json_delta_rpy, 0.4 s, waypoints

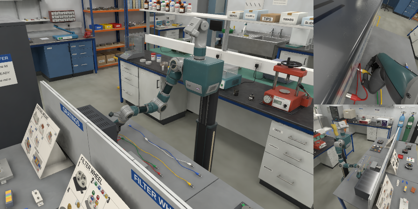R 526 -300 40, 34 15 -93, -7 -98 -19, 0, tips 17 36 106, 19 56 108, 7 45 62, -10 43 55, -22 42 51. Base. Camera 1209 962 946, -59 -69 -42, -77 64 1

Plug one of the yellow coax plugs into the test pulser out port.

{"arm": {"position": {"x": 9.4, "y": 1.1, "z": 0.9}, "rotation": {"roll": 0.0, "pitch": 0.2, "yaw": -2.7}, "thumb": {"thumb_x": 4.0, "thumb_y": 22.3, "thumb_z": -14.0}, "index": {"index_x": 5.0, "index_y": -20.9, "index_z": -15.0}, "middle": {"middle_x": 0.0, "middle_y": 0.7, "middle_z": -0.1}, "ring": {"ring_x": -0.4, "ring_y": -0.7, "ring_z": -0.3}, "little": {"little_x": 0.9, "little_y": -0.8, "little_z": 0.0}}, "base": {"forward": -0.1, "left": 0.0, "turn_left": 0.0}}
